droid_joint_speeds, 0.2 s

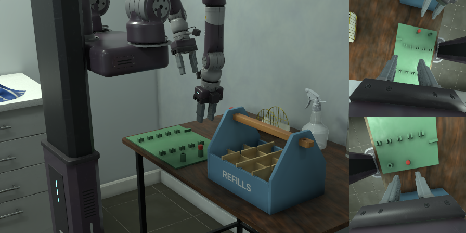R joints -10 44 50 89 113 14 -10, 345 -91 172, 0 22 -98, 100 -5 -1, 38. L joints -1 28 42 89 45 30 47, 419 104 305, -3 -35 -93, -100 5 2, 50. Torso joints 921. Base. Camera -675 -1377 701, 54 79 -30, 82 -57 -3

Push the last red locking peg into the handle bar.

[-0.23, 0.63, 0.22, -0.86, 0.28, -0.08, -0.06, 0.60, 0.00, 0.00, 0.00, 0.00, 0.00, 0.00, -0.01, 0.47, 0.000, 0.000, 0.000, 0.00]
